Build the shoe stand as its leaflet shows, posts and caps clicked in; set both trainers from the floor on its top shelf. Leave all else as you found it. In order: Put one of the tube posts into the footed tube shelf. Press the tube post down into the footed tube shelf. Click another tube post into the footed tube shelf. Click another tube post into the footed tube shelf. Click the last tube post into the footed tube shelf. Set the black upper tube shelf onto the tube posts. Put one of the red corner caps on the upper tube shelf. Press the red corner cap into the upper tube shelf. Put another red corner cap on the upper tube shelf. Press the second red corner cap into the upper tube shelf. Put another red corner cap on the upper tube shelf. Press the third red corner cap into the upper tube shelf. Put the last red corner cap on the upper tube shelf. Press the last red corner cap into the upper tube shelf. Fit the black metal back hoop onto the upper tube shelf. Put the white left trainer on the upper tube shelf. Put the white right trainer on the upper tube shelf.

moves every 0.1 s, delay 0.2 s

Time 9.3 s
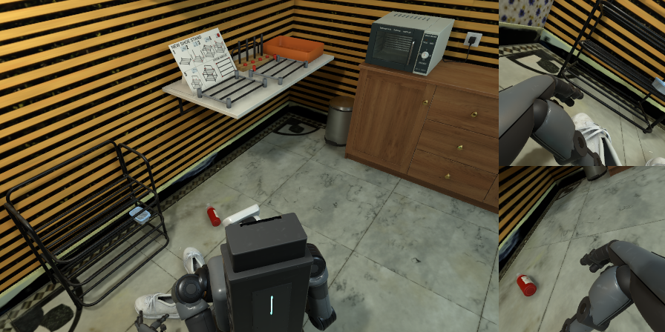C537 R506843550425551543560523576096t517487622i529606624m506607625r482607621e568823431 L386857450506540592600499494096t517513622i529394623m506393625r482393621e472796364

hold
R500499500 L500499500
R500496500e500496500 L500496500e500496500
R500492500e500492500 L500492500e500492500
R500489500e500488500 L500489500e500489500
R500486500e500486500 L500486500e500486500
R500483500e500482500 L500483500e500483500
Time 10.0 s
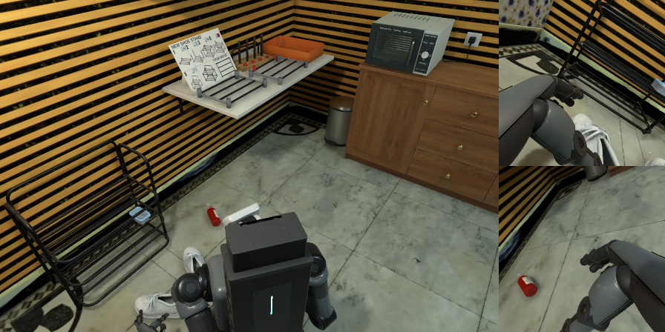C537 R506842550425551543560523576096t517487622i529606624m506607625r482607621e568821431 L386855450506540592600499494096t517513622i529394623m506393625r482393621e472794364

R500480500e500480500 L500480500e500480500
R500477500e500479500 L500477500e500478499
R500475500e500479501 L500475500e500477498
R500476500e500479500 L500476500e500478499
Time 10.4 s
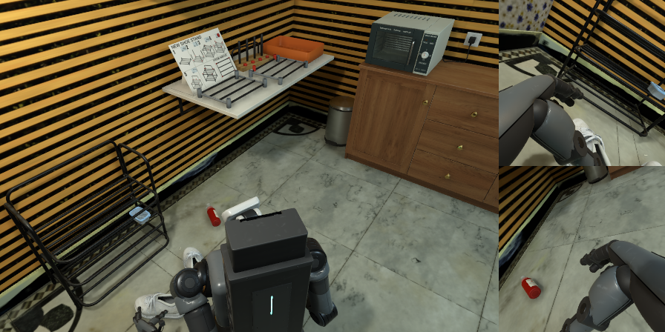C537 R506834550426551543560523576096t517487622i529606624m506607625r482607621e568813431 L386848450506540592600499494096t517513622i529394623m506393625r482393621e472787364

R500478500e500479500 L500478500e500479500
R500480500e500479500 L500480500e500479500
R500480500e500479500 L500480500e500480500
R500479500e500480500 L500480500e500480500
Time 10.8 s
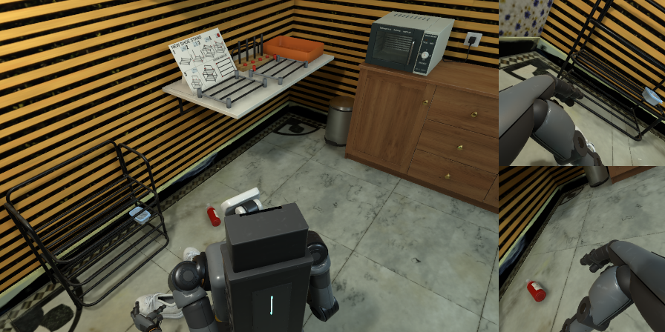C537 R506823550426551543560523576096t517487622i529606624m506607625r482607621e568804431 L386837450506540592600499494096t517513622i529394623m506393625r482393621e472777363

R500479500e500480500 L500479500e500480500
R500480500e500480500 L500480500e500480500
R500481500e500480500 L500481500e500481500
R500480500e500480500 L500480500e500480500
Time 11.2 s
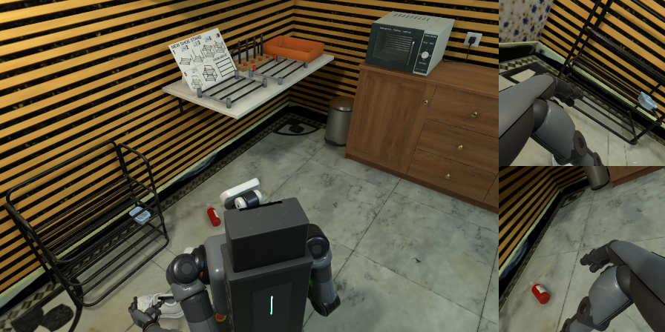C537 R506814550426551543560523576096t517487622i529606624m506607625r482607621e568795431 L386828450506540592600499494096t517513622i529394623m506393625r482393621e472768363

R500480500e500480500 L500480500e500480500
R500481500e500480500 L500480500e500480500
R500481500e500480500 L500481500e500481500
R500481500e500480500 L500481500e500481500
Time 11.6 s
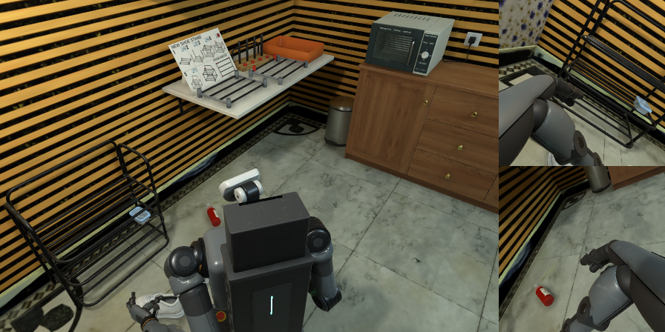C537 R506805550426551543560523576096t517487622i529606624m506607625r482607621e568786431 L386819450506540592600499494096t517513622i529394623m506393625r482393621e472759363

R500479500e500480500 L500479500e500480500
R500479500e500480500 L500479500e500480500
R500480500e500480500 L500481500e500480500
R500481500e500480500 L500481500e500481501
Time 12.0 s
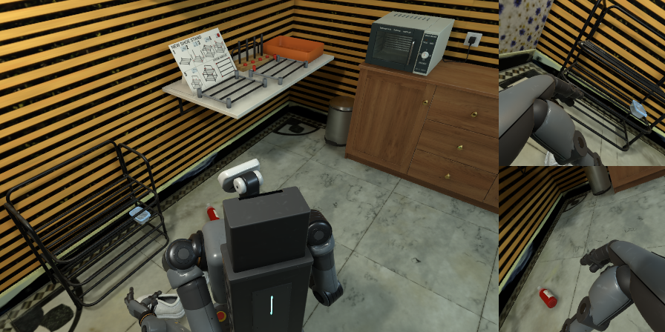C537 R506797550426551543560523576096t517487622i529606624m506607625r482607621e568777431 L386810450506540592600499494096t517513622i529394623m506393625r482393621e472750363

R500480500e500480500 L500479500e500480500
R500480500e500480500 L500480500e500480500
R500480500e500480500 L500480500e500480500
R500481500e500480500 L500481500e500480500
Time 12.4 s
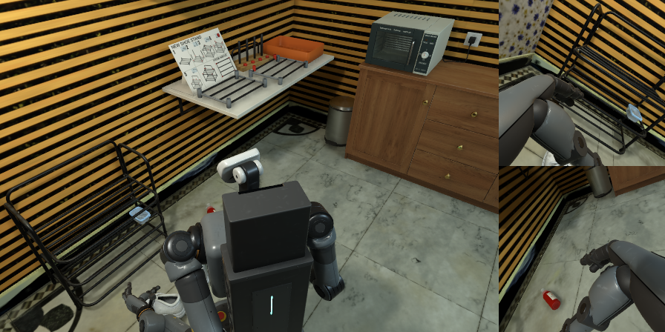C537 R506788550426551543560523576096t517487622i529606624m506607625r482607621e568769431 L386801450506540592600499494096t517513622i529394623m506393625r482393621e472741363

R500480500e500480500 L500481500e500480500
R500480500e500480500 L500480500e500480500
R500481500e500480500 L500480500e500480500
R500480500e500480500 L500480500e500480500
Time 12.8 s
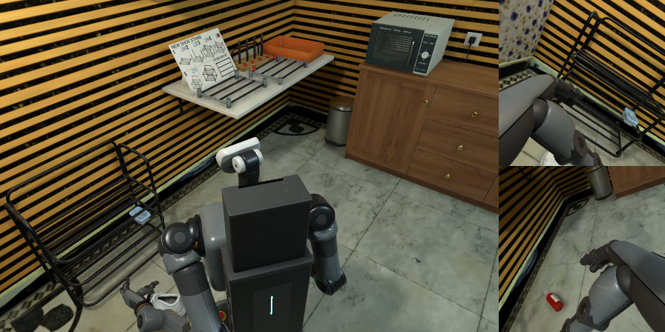C537 R506779550426551543560523576096t517487622i529606624m506607625r482607621e568760431 L386793450506540592600499494096t517513622i529394623m506393625r482393621e472733363

R500479500e500480500 L500480500e500480500
R500480500e500480500 L500480500e500480500
R500480500e500480500 L500480500e500480500
R500480500e500480500 L500480500e500480500
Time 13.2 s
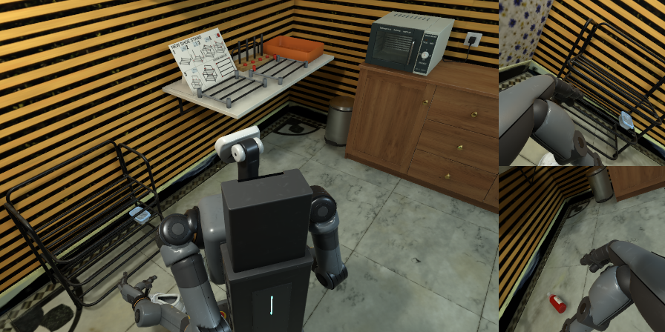C537 R506770550426551543560523576096t517487622i529606624m506607625r482607621e568751431 L386784450506540592600499494096t517513622i529394623m506393625r482393621e472724363

R500480500e500480500 L500480500e500480500
R500482500e500480499 L500482500e500481501
R501485500e499480499 L500485500e500483502
R501489500e499483499 L500488500e500486502
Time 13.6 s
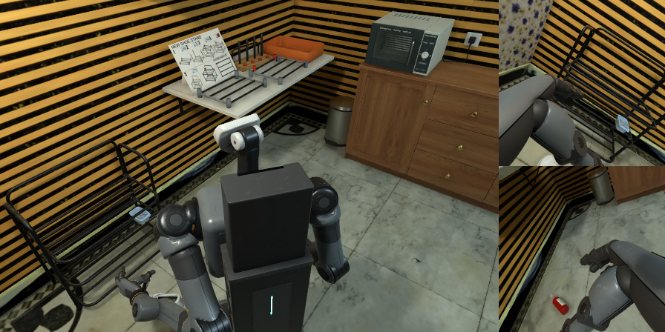C537 R506761550426551543560523576096t517487622i529606624m506607625r482607621e568742431 L386775450506540592600499494096t517513622i529394623m506393625r482393621e472715363

R500492500e500489500 L500492500e500491501
Re500496500 L500495500
R500498500 L500498500
hold
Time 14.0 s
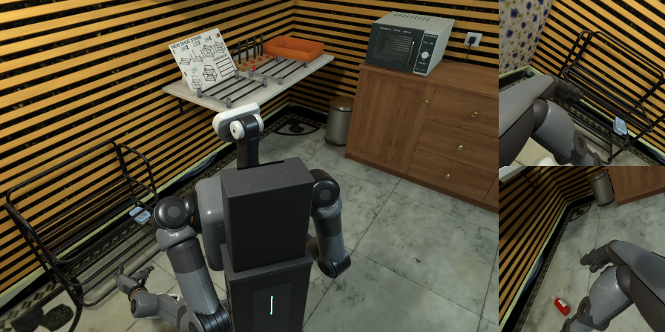C537 R506756550426551543560523576096t517487622i529606624m506607625r482607621e568735431 L386770450506540592600499494096t517513622i529394623m506393625r482393621e472709364

hold
hold
R500498500 L500498500
R500496500e500496500 L500496500e500496500
R500493500e500492500 L500493500e500493500
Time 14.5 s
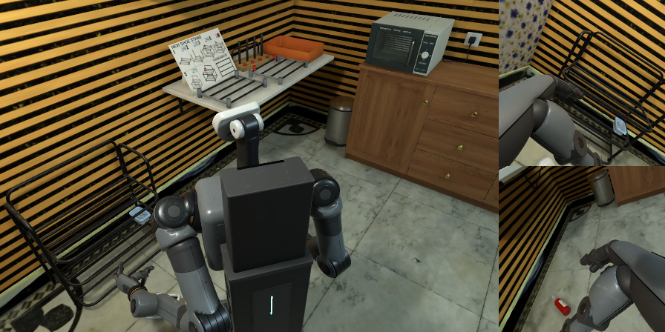C537 R506756550426551543560523576096t517487622i529606624m506607625r482607621e568735431 L386769450506540592600499494096t517513622i529394623m506393625r482393621e472709364

R500490500e499489500 L500489500e500489500
R500486500e499486500 L500486500e500486500
R500482500e500482500 L500483500e500482500
R500479500e500480500 L500480500e500480500
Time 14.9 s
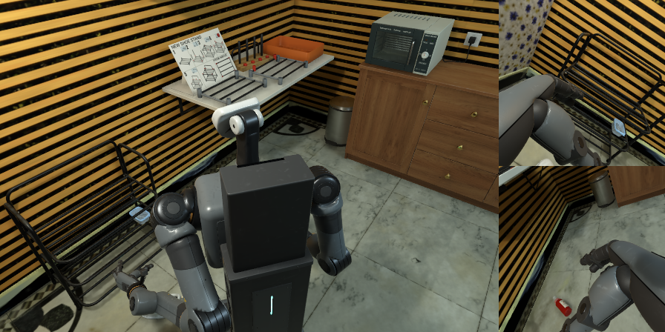C537 R506752550426551543560523576096t517487622i529606624m506607625r482607621e568732431 L386766450506540592600499494096t517513622i529394623m506393625r482393621e472706364

R500477500e500480501 L500476500e500478499
R500475500e501480501 L500475500e501477498
R500476500e501480501 L500477500e500478499
R500478500e500480500 L500478500e500479499
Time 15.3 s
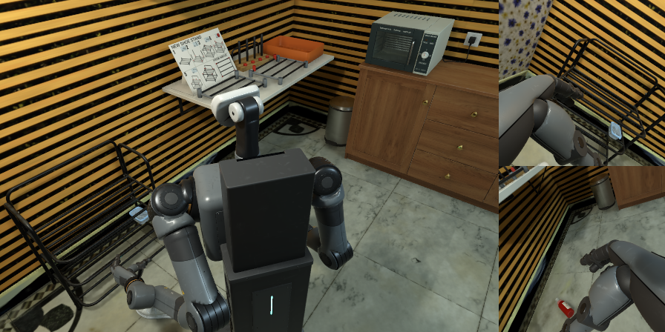C537 R506742550426551543560523576096t517487622i529606624m506607625r482607621e568724431 L386756450506540592600499494096t517513622i529394623m506393625r482393621e472697363

R500481500e500480500 L500481500e500480500
R500480500e500480500 L500480500e500480500
R500480500e500480500 L500480500e500480500
R500480500e500480500 L500480500e500480500
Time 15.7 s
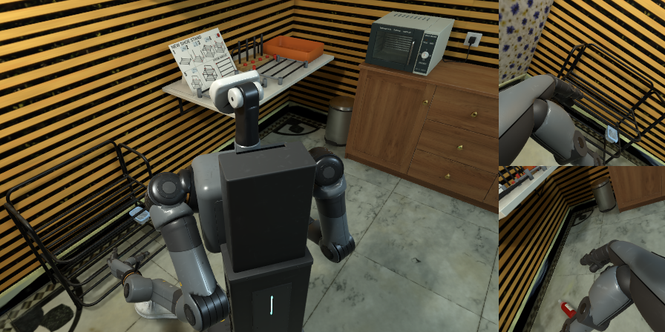C537 R506733550426551543560523576096t517487622i529606624m506607625r482607621e568715431 L386747450506540592600499494096t517513622i529394623m506393625r482393621e472687363

R500481500e500480500 L500481500e500481501
R500480500e500480500 L500479500e500480500
R500480500e500480500 L500479500e500480500
R500480500e500480500 L500481500e500480500
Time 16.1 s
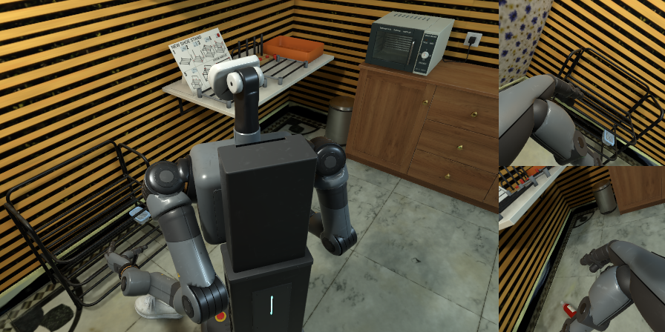C537 R506724550426551543560523576096t517487622i529606624m506607625r482607621e568706431 L386738450506540592600499494096t517513622i529394623m506393625r482393621e472679363

R500481500e500480500 L500482500e500481501
R500479500e500480500 L500479500e500480500
R500479500e500480500 L500479500e500479500
R500480500e500480500 L500480500e500480500
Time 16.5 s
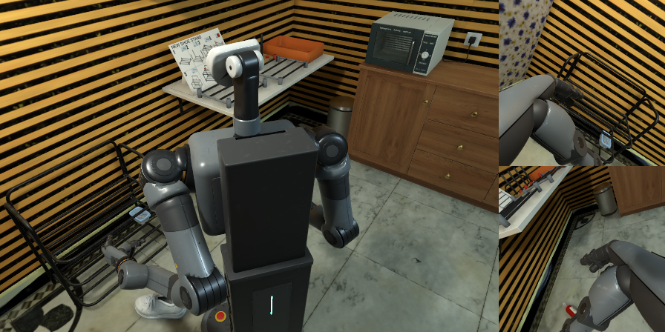C537 R506715550426551543560523576096t517487622i529606624m506607625r482607621e568697431 L386729450506540592600499494096t517513622i529394623m506393625r482393621e472670363

R500481500e500480500 L500481500e500481500
R500481500e500480500 L500481500e500481500
R500480500e500480500 L500479500e500480500
R500480500e500480500 L500479500e500480500
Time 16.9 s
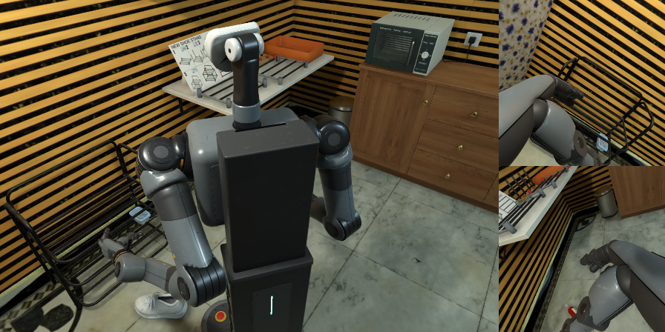C537 R506706550426551543560523576096t517487622i529606624m506607625r482607621e568688431 L386720450506540592600499494096t517513622i529394623m506393625r482393621e472661363

R500481500e500480500 L500481500e500480500
R500480500e500480500 L500481500e500480500
R500479500e500480500 L500479500e500480500
R500480500e500480500 L500480500e500480500
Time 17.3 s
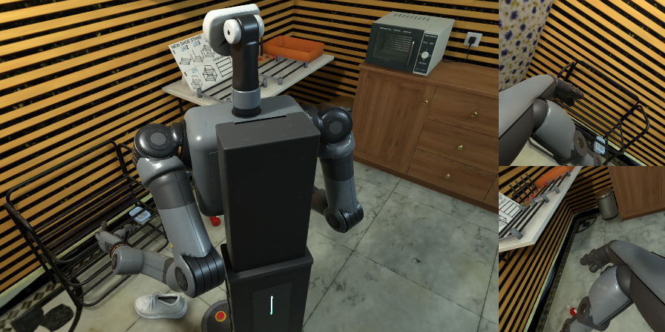C537 R506698550426551543560523576096t517487622i529606624m506607625r482607621e568679431 L386711450506540592600499494096t517513622i529394623m506393625r482393621e472652363

R500481500e500480500 L500481500e500480500
R500481500e500480500 L500481500e500480500
R500479500e500480500 L500479500e500480500
R500479500e500480500 L500479500e500480500
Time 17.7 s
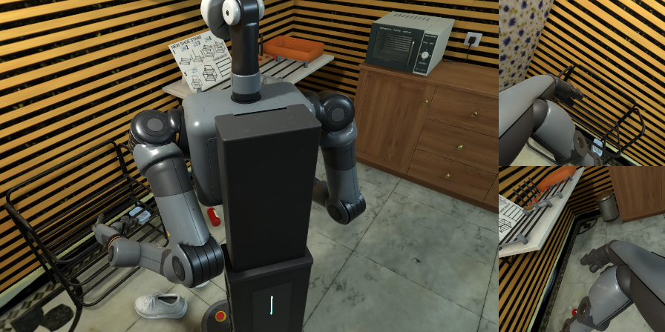C537 R506689550426551543560523576096t517487622i529606624m506607625r482607621e568670431 L386702450506540592600499494096t517513622i529394623m506393625r482393621e472643363

R500480500e500480500 L500480500e500480500
R500480500e500480500 L500480500e500480500
R500480500e500480500 L500480500e500480500
R500480500e500480500 L500480500e500480500
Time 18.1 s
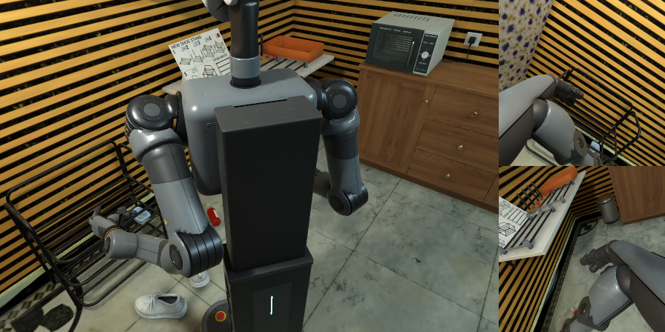C537 R506680550426551543560523576096t517487622i529606624m506607625r482607621e568661431 L386693450506540592600499494096t517513622i529394623m506393625r482393621e472634363

R500481500e499480500 L500481500e500481501
R500484500e499480499 L500484500e500482502
R500488500e499481499 L500488500e499485502
R500491500e500487499 L500491500e499489501
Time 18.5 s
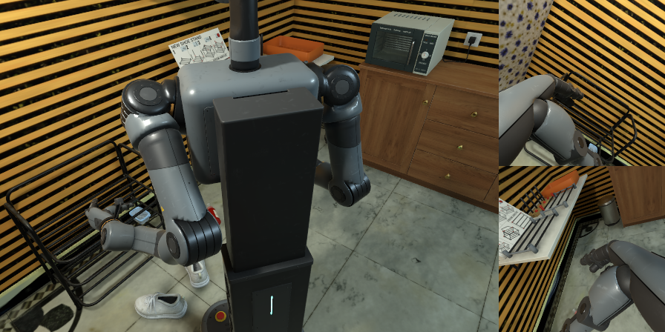C537 R506671550426551543560523576096t517487622i529606624m506607625r482607621e568653431 L386685450506540592600499494096t517513622i529394623m506393625r482393621e472625363

R500494500e500494500 L500494500e500494500
hold
hold
hold
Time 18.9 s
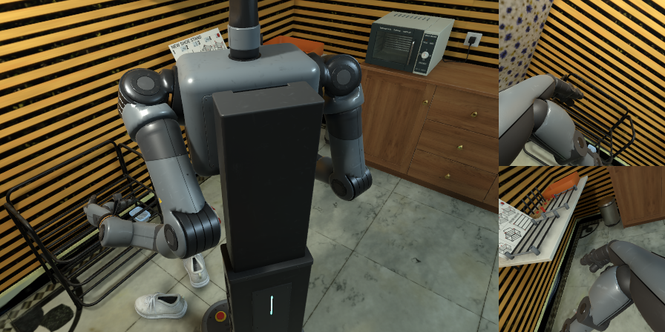C537 R506668550426551543560523576096t517487622i529606624m506607625r482607621e568647431 L386682450506540592600499494096t517513622i529394623m506393625r482393621e471621364

L499499501499501501500
L496498504498502503500
L492496509495505507500e486502495
L489494514492508512500e476501491
L486492520489511516500e467502489
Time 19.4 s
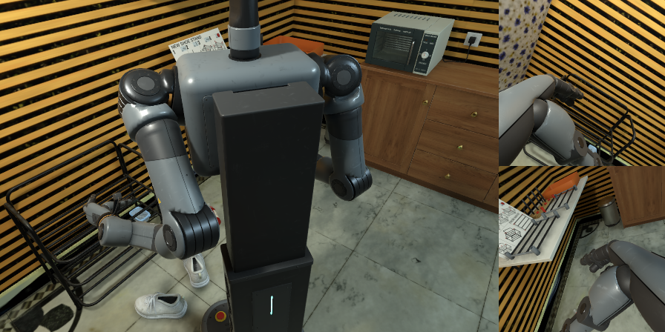C537 R506668550425551543560523576096t517487622i529606624m506607625r482607621e568647431 L385681451506541591600501493096t517513622i529394623m506393625r482393621e470621364

L484491525486514519500e460502490
L484489529485516522500e453501491
L486488532484518524500e449499494
L489488534483521525500
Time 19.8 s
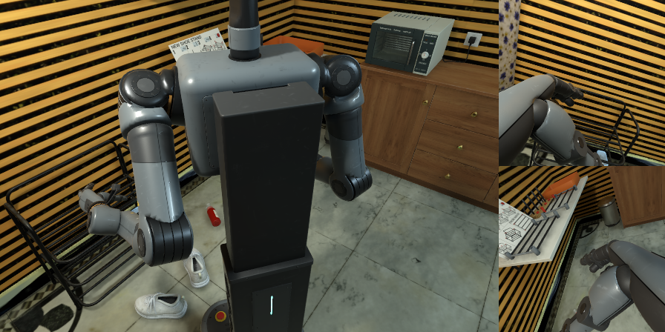C537 R506668550425551543560523576096t517487622i529606624m506607625r482607621e568647431 L379679459509557581595521475096t517513622i529394623m506393625r482393621e457622359

L492487533482522526500
L496488531483521525500e449491504
L499489528485521523500e456491507
L502490523487520521500e461490508
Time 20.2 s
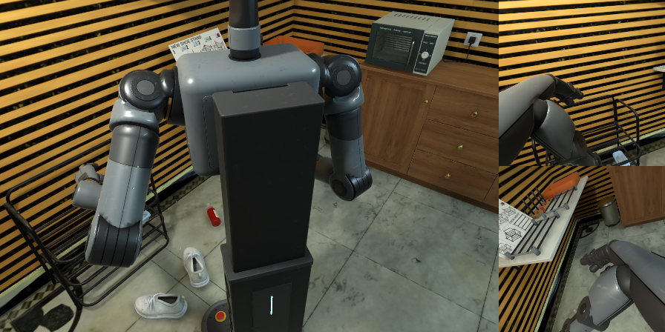C537 R506668550425551543560523576096t517487622i529606624m506607625r482607621e568647431 L374674473506579561569541441096t517513622i529394623m506393625r482393621e432620358

L503492518489517518500e467489508
L502494513491513514500e475491507
L501496508494509509500e484494505
L501497504498504504500e493497502
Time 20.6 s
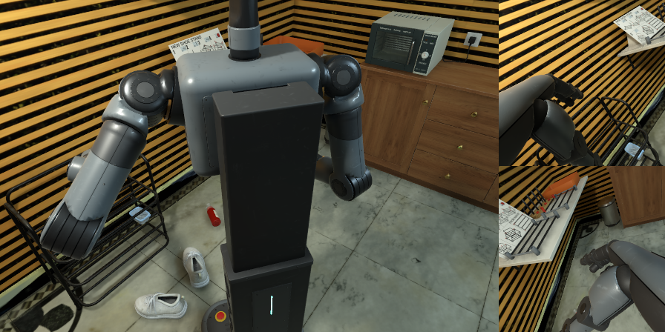C537 R506668550426551543560523576096t517487622i529606624m506607625r482607621e568647431 L374671483494590544534543416096t517513622i529394623m506393625r482393621e415616361

L501498501500501501500e498498500
L500500499
L500500499500500500500
hold
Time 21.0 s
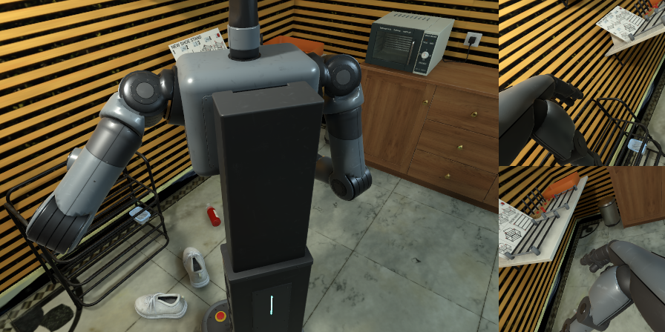C537 R506668550426551543560523576096t517487622i529606624m506607625r482607621e568647431 L374669485490591539523541412096t517513622i529394623m506393625r482393621e410614363

R500500500500500499500
R502498501501498496500
R505496502503494491500e509499505
R509493503505489485500e513498507
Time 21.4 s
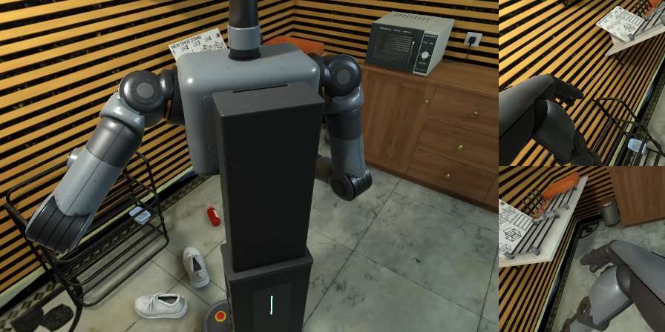C537 R506668550426551543560523576096t517487622i529606624m506607625r482607621e568647431 L374669485490591539523541412096t517513622i529394623m506393625r482393621e410614362

R512491504507486479500e518497510
R515488505509483473500e522495513
R516486506510481469500e524493515
R517484506511480468500e526491517
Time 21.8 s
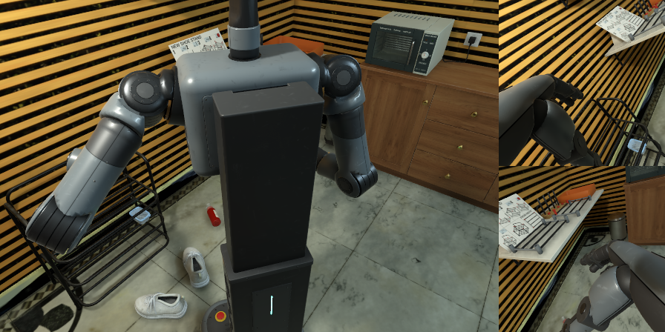C537 R510665551433564537551504586096t517487622i529606624m506607625r482607621e573646434 L374669485490591539523541412096t517513622i529394623m506393625r482393621e410614362

R517483506511480467500e526489517
R516482505510480468500e524489517
R515483505509482470500e521489515
R513485504508485474500e517490513
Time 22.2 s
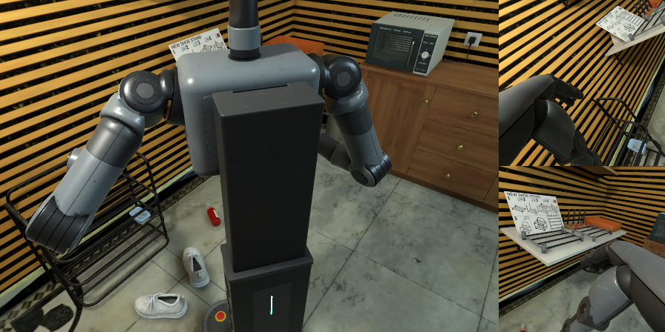C537 R518660554459585533518471594096t517487622i529606623m506607625r482607621e584642441 L374669485490591539523541412096t517513622i529394623m506393625r482393621e410614362

R510487503506488480500e513491510
R506491502504492487500e509494506
R503495501502496494500
R501499500501499498500
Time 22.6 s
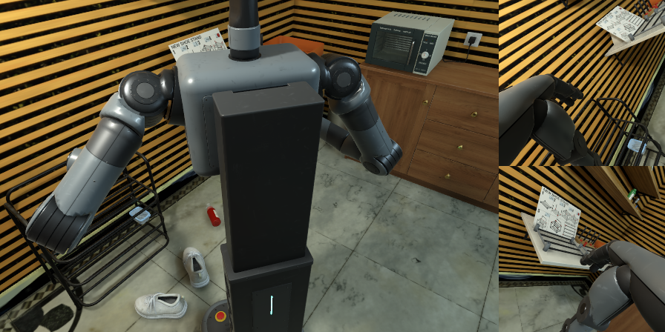C537 R525653556486592538482460590096t517487622i529606623m506607625r482607621e592637447 L374669485490591539523541412096t517513622i529394623m506393625r482393621e410614362

hold
hold
hold
B500500498
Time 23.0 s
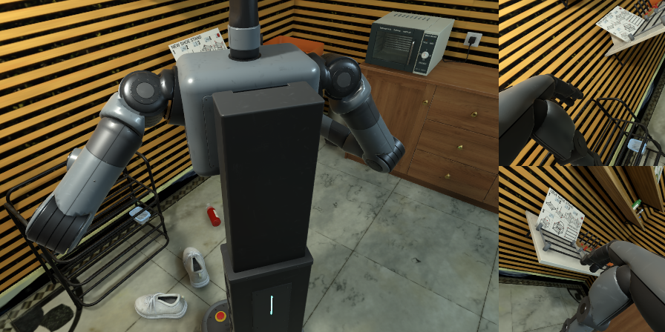C537 R526652556490591540476459588096t517487622i529606623m506607625r482607621e593637448 L374669485490591539523541412096t517513622i529394623m506393625r482393621e410614362

B500500490
B500500478
L500500501 B500500464
R501500500 L501500501 B500500454
R502500500 B500500445
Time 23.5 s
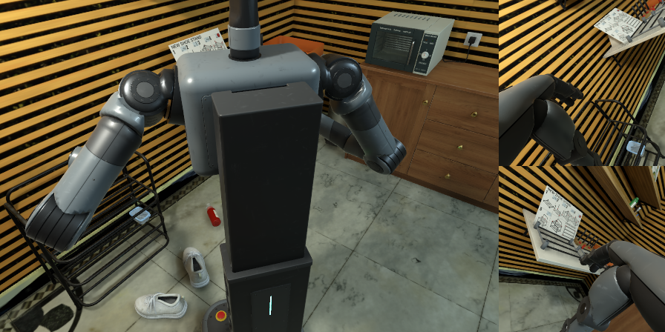C537 R530652555491591540479459589096t517487622i529606623m506607625r482607621e594637445 L376669488491591540521541411096t517513622i529394623m506393625r482393621e409614365

L501500501 B500500438
B500500431
B500500426
B500500423
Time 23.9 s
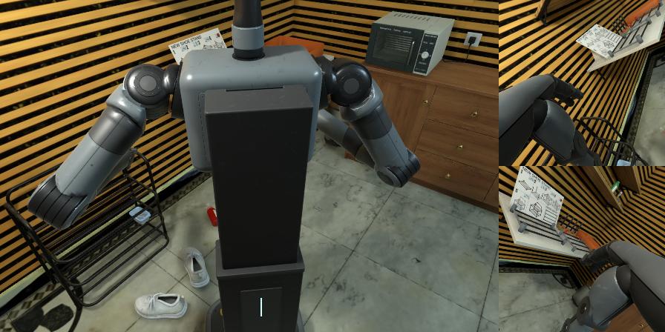C537 R552652549497591541494459591096t517487622i529606623m506607625r482607621e598636430 L390670508497591541506541409096t517513622i529394623m506393625r482393621e402614381

R501500500 L501499500 B500500423
B500500424
B500500427
B500500432
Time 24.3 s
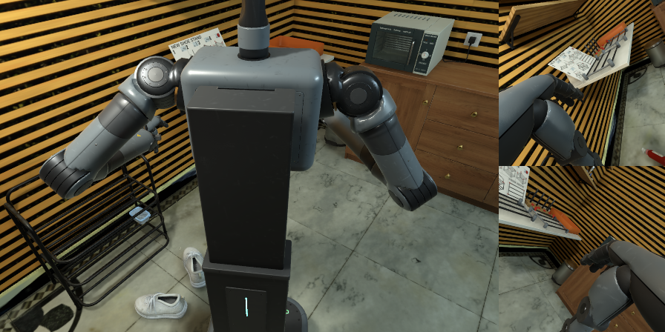C537 R581652534507591540514459590096t517487622i529606623m506607625r482607621e599636407 L414670531507591540485541410096t517513622i529394623m506393625r482393621e397614404

B500500440
L499500500 B500500449
R499500500 B500500459
L499500499 B500500469
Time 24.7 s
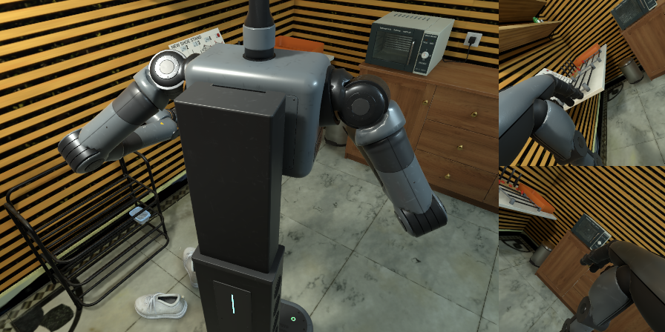C537 R604652514515591538533459585096t517487622i529606623m506607625r482607621e595636387 L440669547515591538467541415096t517513622i529394623m506393625r482393621e397614426

R499500501 L499500499 B500500481
R499499501 L499500500 B500500493
R499499501 L498500500 B503500500
B507500502
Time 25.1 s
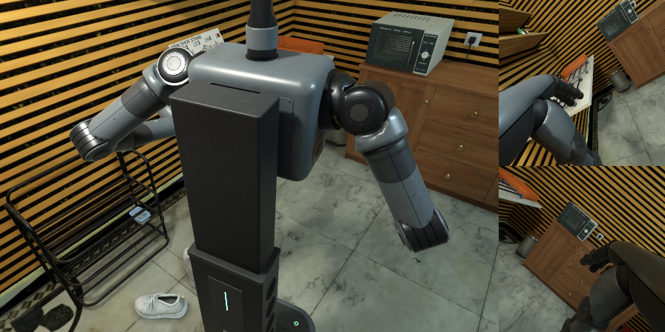C537 R614652503518591536541459581096t517487622i529606623m506607625r482607621e591637378 L453669552518591536459541419096t517513622i529394623m506393625r482393621e398614437

B512500501
B517500501
B523500501
B528500502
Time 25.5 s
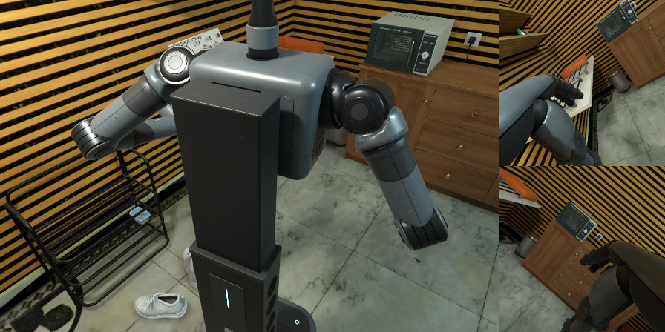C537 R614652506519591536541459581096t517487622i529606623m506607625r482607621e593637381 L454669554519591536459541419096t517513622i529394623m506393625r482393621e399614439

B532500502
B537500503
B541500503
B545500503
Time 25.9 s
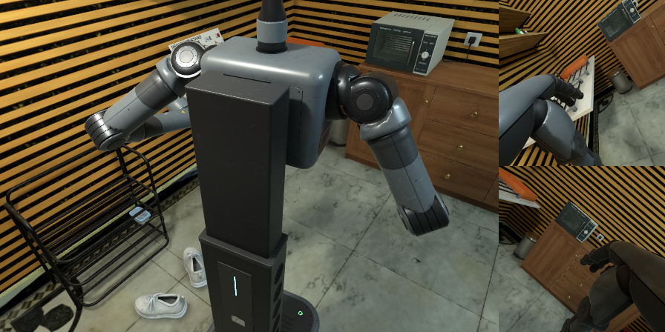C537 R620652517518591536541459582096t517487622i529606623m506607625r482607621e598637392 L459669565518591536459541418096t517513622i529394623m506393625r482393621e405614449

B549500503
B553500503
B556500504
B560500504
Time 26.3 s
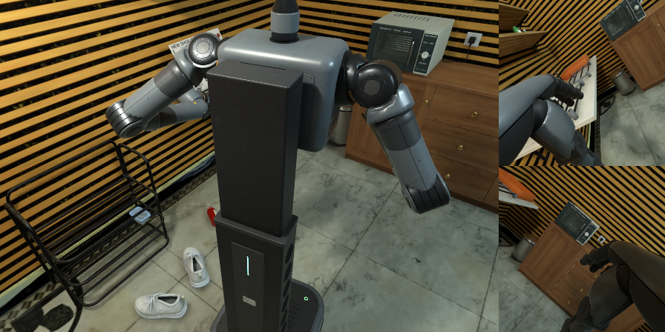C537 R628652536518591537540459582096t517487622i529606623m506607625r482607621e607637410 L466669582518591537460541418096t517513622i529394623m506393625r482393621e413614466

B563500504
B565500504
B567501505
B569501505
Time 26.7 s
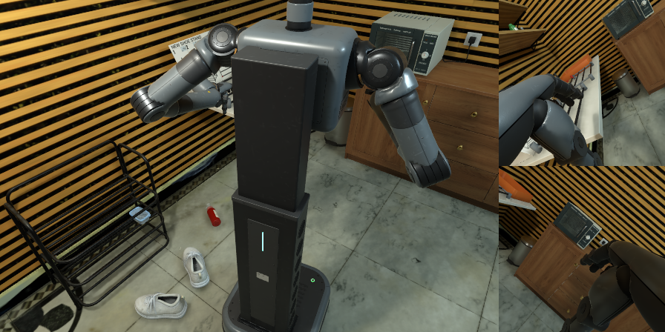C537 R638652560518591537539459582096t517487622i529606623m506607625r482607621e619637434 L476669605518591537460541418096t517513622i529394623m506393625r482393621e424614488

B571500503
B572500502
B573500504
B573500505
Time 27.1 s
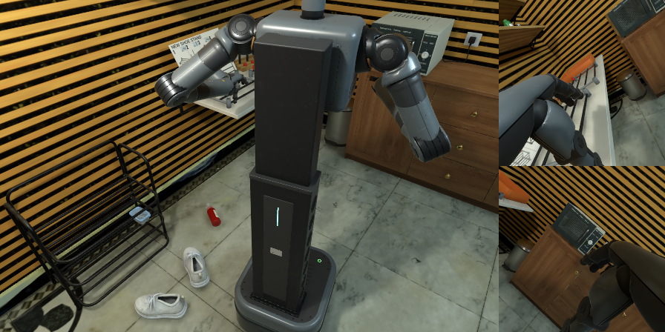C537 R650652589517591537538459583096t517487622i529606623m506607625r482607621e632637463 L487669632517591537462541417096t517513622i529394623m506393625r482393621e437614514

B574500504
B574501505
B573501505
B571500504
